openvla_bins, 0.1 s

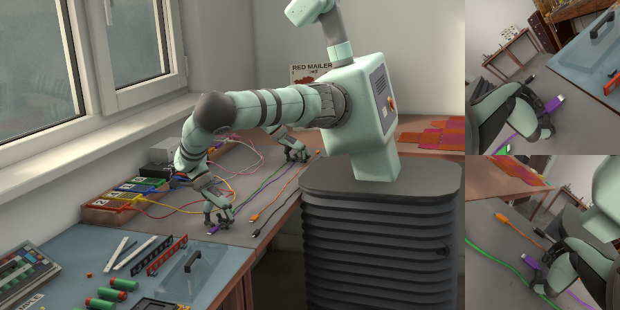R 229 30 1765, 15 88 45, 87 9 -48, 9, tips 15 24 90, 15 55 91, 5 36 63. L -37 195 1314, -2 99 16, -88 -9 47, 9, tips 15 -24 90, 15 -54 91, 6 -36 62. Base. Camera 573, -8 -95 -30

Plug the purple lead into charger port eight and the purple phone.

128 128 128 128 128 128 17 128 130 126 128 124 127 128 128 127 128 128 128 128 128 128 0 128 123 125 128 132 126 128 128 128 128 128 128
